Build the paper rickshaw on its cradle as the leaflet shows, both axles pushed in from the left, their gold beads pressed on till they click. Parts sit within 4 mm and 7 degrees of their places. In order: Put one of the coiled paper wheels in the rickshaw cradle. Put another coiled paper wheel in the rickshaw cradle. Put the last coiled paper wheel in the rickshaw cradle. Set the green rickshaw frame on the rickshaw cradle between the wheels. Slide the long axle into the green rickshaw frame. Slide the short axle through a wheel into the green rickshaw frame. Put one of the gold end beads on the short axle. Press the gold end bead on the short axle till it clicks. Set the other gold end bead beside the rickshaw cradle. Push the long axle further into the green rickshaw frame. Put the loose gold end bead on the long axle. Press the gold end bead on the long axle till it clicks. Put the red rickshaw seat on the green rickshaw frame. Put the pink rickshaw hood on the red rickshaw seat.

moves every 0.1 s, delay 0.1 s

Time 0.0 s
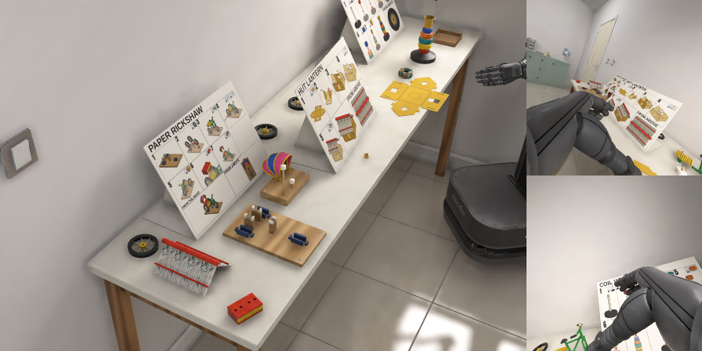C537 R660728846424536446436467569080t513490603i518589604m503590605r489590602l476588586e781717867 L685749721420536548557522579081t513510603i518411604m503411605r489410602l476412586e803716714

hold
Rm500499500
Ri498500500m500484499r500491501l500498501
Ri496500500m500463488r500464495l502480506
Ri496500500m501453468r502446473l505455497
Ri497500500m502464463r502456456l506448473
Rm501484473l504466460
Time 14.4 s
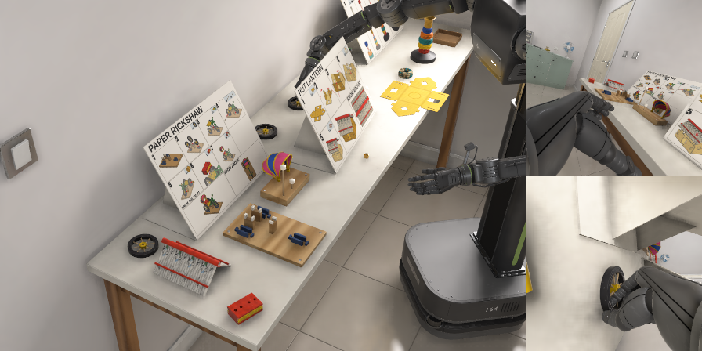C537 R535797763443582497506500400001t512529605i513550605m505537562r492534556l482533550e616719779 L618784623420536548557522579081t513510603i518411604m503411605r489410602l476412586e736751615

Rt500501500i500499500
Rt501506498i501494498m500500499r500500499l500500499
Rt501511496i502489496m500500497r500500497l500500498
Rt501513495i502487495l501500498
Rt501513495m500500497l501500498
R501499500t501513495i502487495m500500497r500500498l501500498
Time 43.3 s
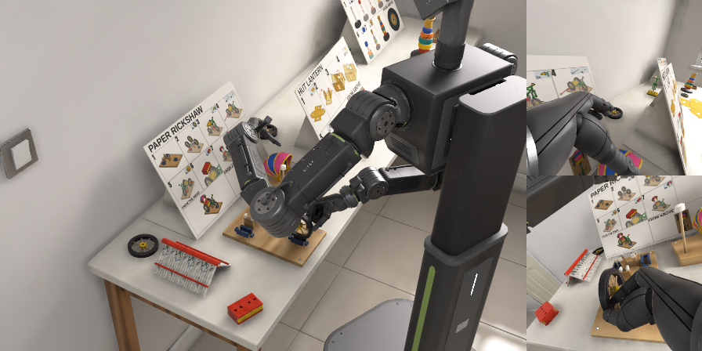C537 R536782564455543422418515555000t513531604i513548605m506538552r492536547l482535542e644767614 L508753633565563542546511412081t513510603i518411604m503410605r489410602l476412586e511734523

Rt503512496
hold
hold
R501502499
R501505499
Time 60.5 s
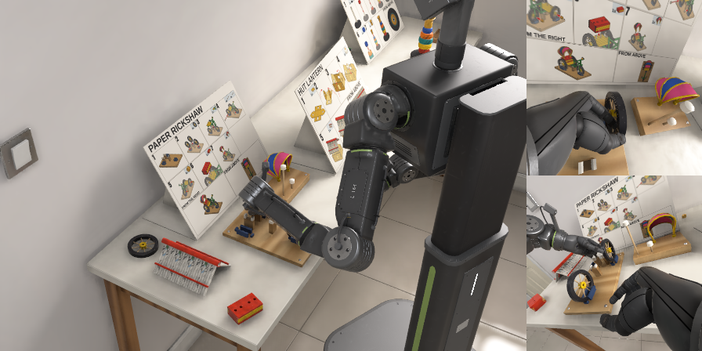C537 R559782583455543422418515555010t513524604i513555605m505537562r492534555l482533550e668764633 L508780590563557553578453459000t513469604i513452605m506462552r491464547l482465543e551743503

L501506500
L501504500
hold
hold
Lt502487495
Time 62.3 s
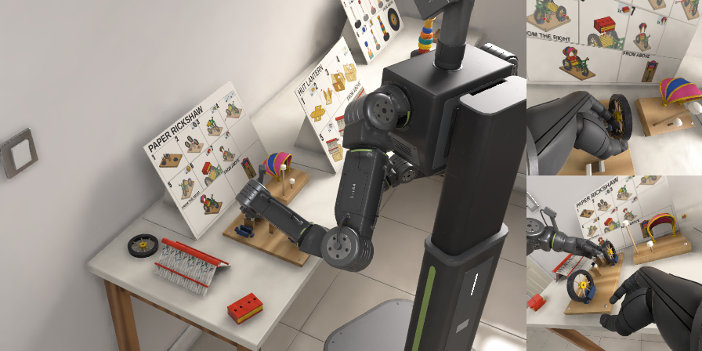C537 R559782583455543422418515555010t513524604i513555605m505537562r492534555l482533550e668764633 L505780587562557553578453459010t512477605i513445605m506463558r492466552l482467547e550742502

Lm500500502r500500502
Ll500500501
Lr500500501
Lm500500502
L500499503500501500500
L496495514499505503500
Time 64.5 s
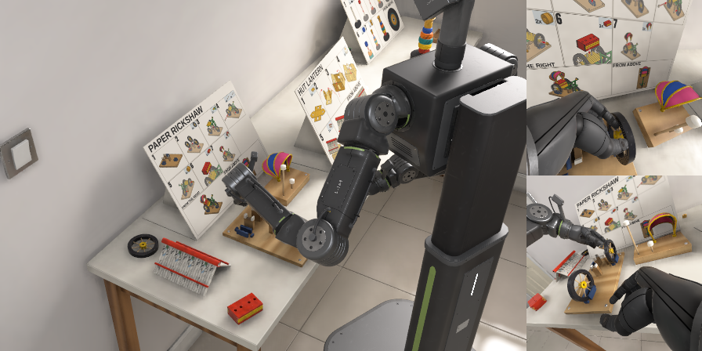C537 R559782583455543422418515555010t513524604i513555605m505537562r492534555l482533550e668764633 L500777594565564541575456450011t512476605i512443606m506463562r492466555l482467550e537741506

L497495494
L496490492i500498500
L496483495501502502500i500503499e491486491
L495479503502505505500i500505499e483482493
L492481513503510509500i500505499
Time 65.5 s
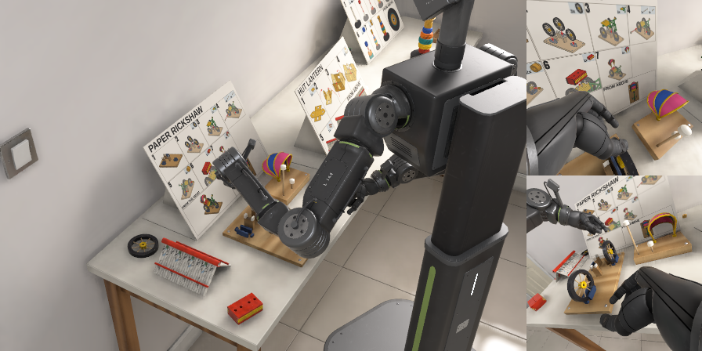C537 R559782583455543422418515555010t513524604i513555605m505537562r492534555l482533550e668764633 L494768600561573532568473432011t512477605i512444605m506463562r492466555l482467550e526735508

L509493527504516515500
L510493527504516515500
L508493528505515516500
L505493529506515515500
L502494529506515515500
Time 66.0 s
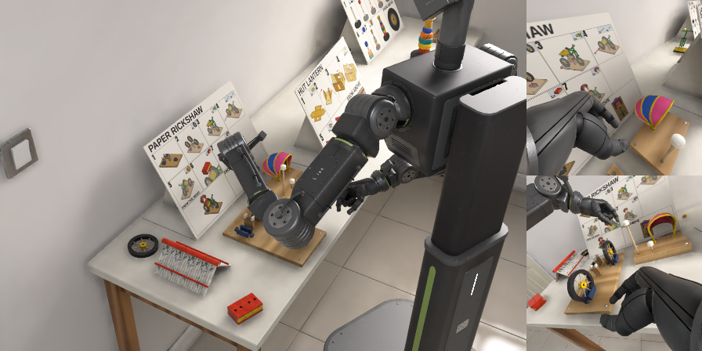C537 R559782583455543422418515555010t513524604i513555605m505537562r492534555l482533550e668764633 L496766613548585522550494414011t512477605i512444605m506463562r492466555l482467550e517735517

L500495528506516515500
L499495525506516515500
L500495520506515515500
L501494514506515516500
L502492509505515516500
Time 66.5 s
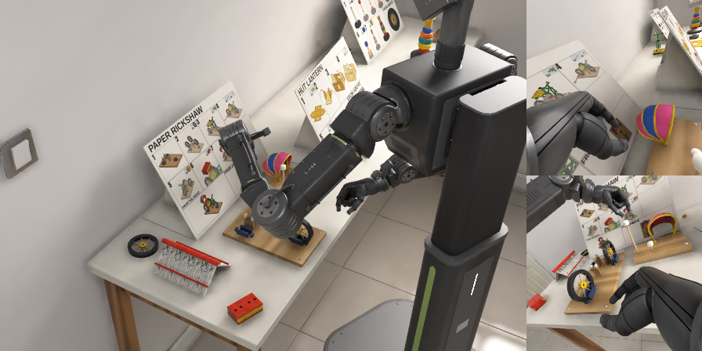C537 R559782583455543422418515555010t513524604i513555605m505537562r492534555l482533550e668764633 L495764625532593519527511404011t512477605i512444605m506463562r492466555l482467550e512736525

L503490505504514516500
L504491503503512514500
L503495501502507509500
hold
hold
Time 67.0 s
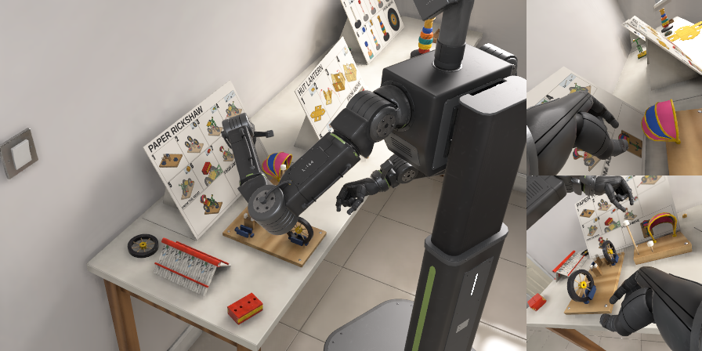C537 R559782583455543422418515555010t513524604i513555605m505537562r492534555l482533550e668764633 L495761627516597519506519402011t512477605i512444605m506463562r492466555l482467550e510734526

hold
hold
hold
L502498499
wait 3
B499502501
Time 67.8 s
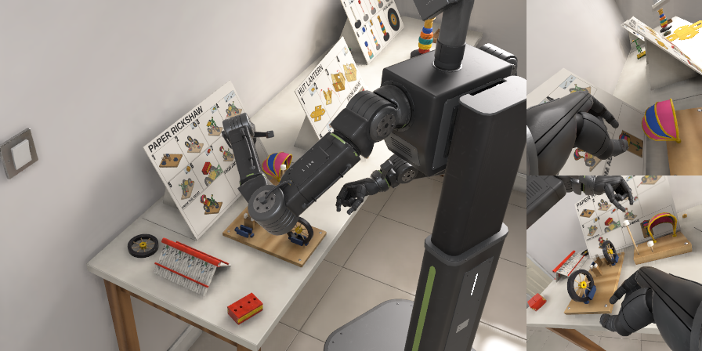C537 R559782583455543422418515555010t513524604i513555605m505537562r492534555l482533550e668764633 L495761626515597520506519402011t512477605i512444605m506463562r492466555l482467550e510734525

B494509507
B487520515
B481530522
B475539529
B470545534
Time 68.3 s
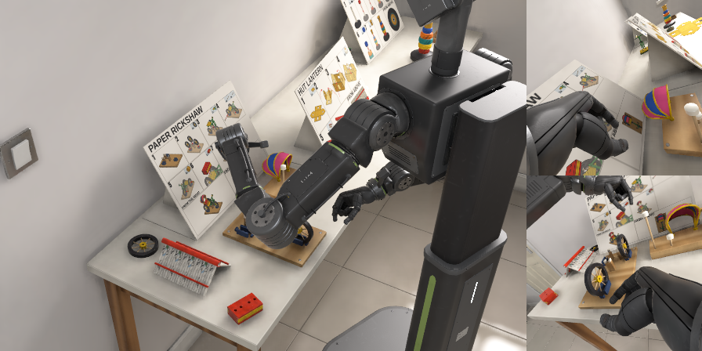C537 R555782569459543419415515551010t513524604i513555605m505537562r492534555l482533550e662764626 L489761609514597520511519402011t512477605i512444605m506463562r492466555l482467550e509734512

B467549537
B466551539
B466550538
B468547535
B472541531
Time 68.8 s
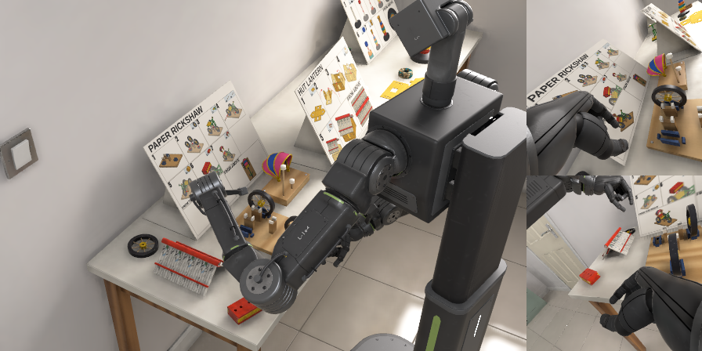C537 R544782525472543414408515537010t513524604i513555605m505537562r492534555l482533550e640764596 L473761554511597523526519405011t512477605i512444605m506463562r492466555l482467550e508734458

B478534526
B485524518
B492513510
hold
hold
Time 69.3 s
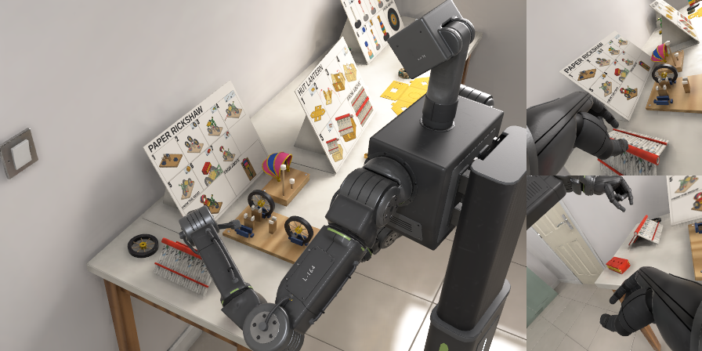C537 R543782508477543413406515532010t513524604i513555605m505537562r492534555l482533550e634764586 L469761533510597523532519407011t512477605i512444605m506463562r492466555l482467550e510734440

hold
hold
hold
hold
hold
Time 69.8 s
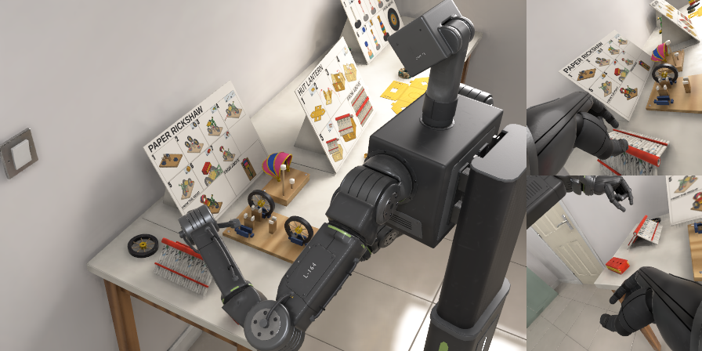C537 R542782508477543413406515532010t513524604i513555605m505537562r492534555l482533550e634764585 L469761533510597523532519407011t512477605i512444605m506463562r492466555l482467550e510734440

hold
L492503510497502504500
L480507520494504509500
L466512528492506513500
L456514530492508515500
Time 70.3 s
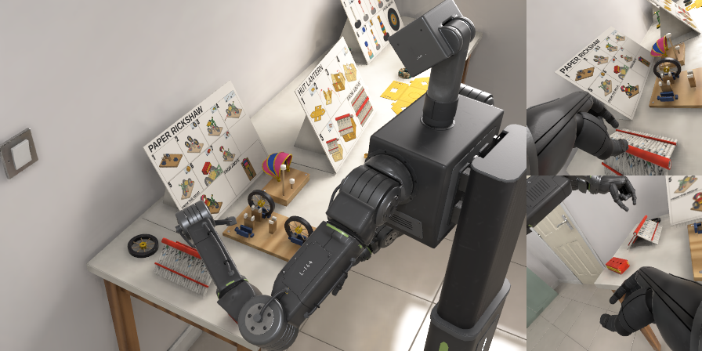C537 R542782508477543413406515532010t513524604i513555605m505537562r492534555l482533550e634764585 L462764539502599517526516405011t512477605i512444605m506463562r492466555l482467550e505736448

L451517529492508516500
L449519526492508517500
L448523523492509517500
L449526520493509518500
L453530518494510519500
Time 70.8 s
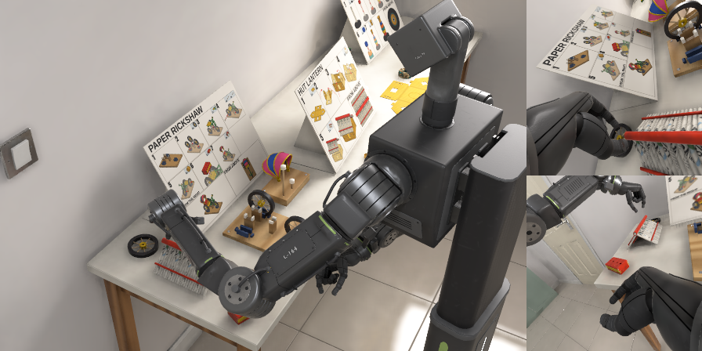C537 R542782508477543413406515532010t513524604i513555605m505537562r492534555l482533550e634764585 L438774550480598506510508401011t512477605i512444605m506463562r492466555l482467550e496737469

L460532516494510519500
L471531512494509517500
L481526508495507515500
L490516504497504510500
hold
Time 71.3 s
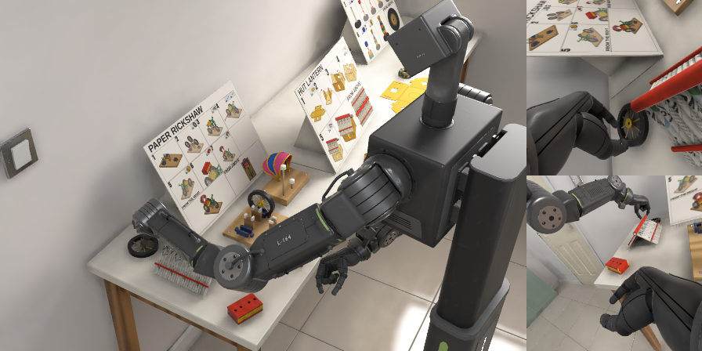C537 R542782509477543413406515532010t513524604i513555605m505537562r492534555l482533550e634764585 L424786555459591502496500400011t512477605i512444605m506463562r492466555l482467550e494738482

hold
hold
hold
L499508499
L497516498501501500500
L496522499
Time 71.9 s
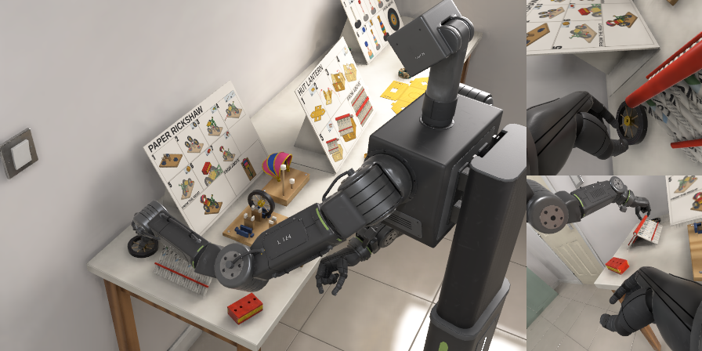C537 R542782508477543413406515532010t513524604i513555605m505537562r492534555l482533550e634764585 L423789554458591502496500400011t512477605i512444605m506463562r492466555l482467550e494738484

L495521500
L496517500
L498513500
hold
hold
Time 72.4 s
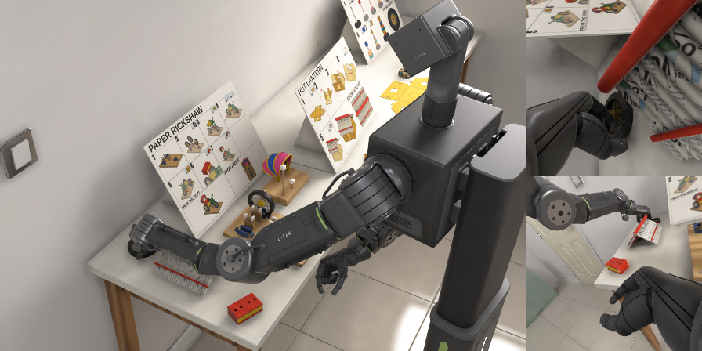C537 R542782509477543413406515532010t513524604i513555605m505537562r492534555l482533550e634764585 L421797554458591503495501400011t512477605i512444605m506463562r492466555l482467550e495739489

hold
L501499500
hold
Lt501494500i501505500
L500499499
Lt500494500i500505500
Lt500494499i500505500
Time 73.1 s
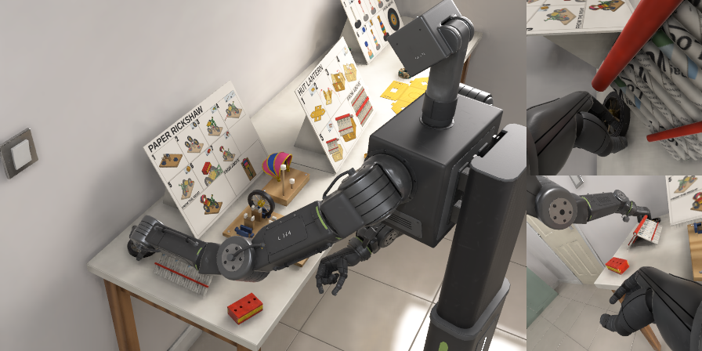C537 R542782508477543413406515532010t513524604i513555605m505537562r492534555l482533550e634764585 L421797554458591503495500400004t513472605i513448605m506463562r492466555l482467550e495738490

Lt500494499i500505500
Lt501494500i501506500
Lt501496499i501504499
Lt501491496i502509496m500500498r500500498l500500499
Lt501488495i502512495m500500497l500500498
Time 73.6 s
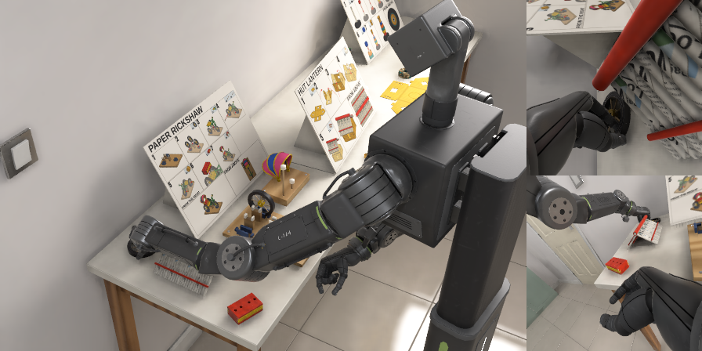C537 R542782508477543413406515532010t513524604i513555605m505537562r492534555l482533550e634764585 L421797554458591503495501400000t513469605i513451606m506463562r492466555l482467550e495738490

Lt500493497i501508497r500500497l501500498
Lt500495498i500506498m500500497l501500498
Lr500500498l501500498
L501499499t501494498i501505498m500500497r500500498l500500498
Lr500500498
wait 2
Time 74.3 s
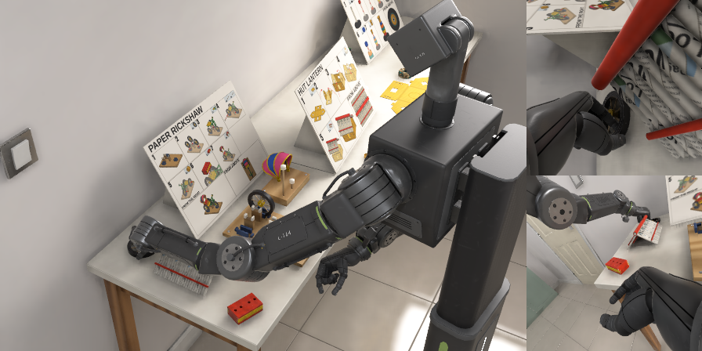C537 R542782508477543413406515532010t513524604i513555605m505537562r492534555l482533550e634764585 L421798554458591503495501400000t513470604i513451605m506463556r492467551l482467546e495738490

hold
Lr500499499l500499499
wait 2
L501496500
L501493500
L502485500
L502477500501499498500
L503471501504498492500
